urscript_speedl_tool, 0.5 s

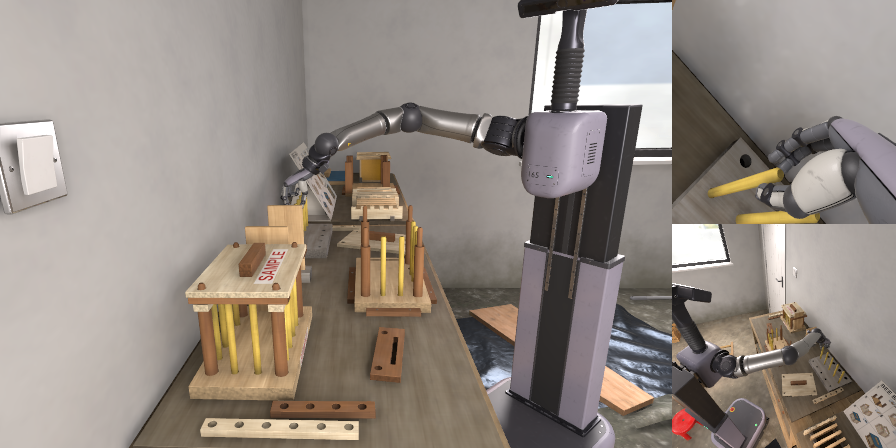R -127 310 1258, 0 100 1, -100 0 5, 20, tips 12 23 105, 20 56 106, 5 56 106, -8 34 55. Base. Camera 483, -1 28 96, 100 2 0

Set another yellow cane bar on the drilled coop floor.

speedl(in_tool([0.001, -0.001, 0.002, 0.00, 0.00, 0.00]), a=5)
rq_move(231)
set_thumb([0.000, 0.012, 0.000])
set_index([0.000, -0.014, -0.001])
set_middle([0.000, -0.014, -0.001])
set_ring([0.000, 0.000, 0.000])
set_base([0.000, 0.000, 0.000])
